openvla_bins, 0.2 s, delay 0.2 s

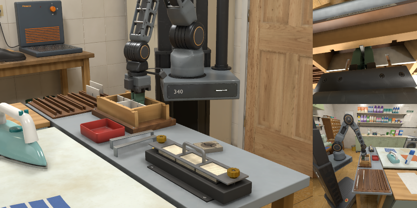R -67 -5 1540, 1 96 26, 57 21 -79, 5. Base. Camera 460, -2 -96 -27

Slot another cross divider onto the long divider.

128 125 127 128 128 128 42 128 128 128
